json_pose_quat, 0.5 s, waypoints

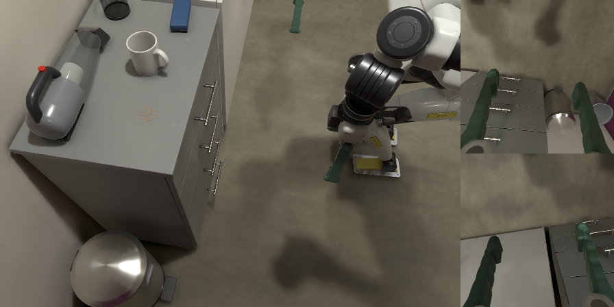R 524 18 773, -3 0 -100, 0 100 0, 124. L 403 548 824, 3 0 -100, 3 100 0, 124. Camera 568 977 1521, 9 -48 -87, -98 -17 -1
{"right": {"position": [0.524, 0.018, 0.773], "rotation": [0.016, 0.001, -1.000, 0.001], "gripper": 0.124}, "left": {"position": [0.403, 0.548, 0.824], "rotation": [0.013, 0.014, 1.000, -0.001], "gripper": 0.124}}

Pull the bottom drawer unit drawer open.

{"right": {"rotation": [0.015, 0.001, -1.000, 0.002]}, "left": {"position": [0.466, 0.541, 0.641], "rotation": [0.172, 0.227, 0.958, 0.020]}}
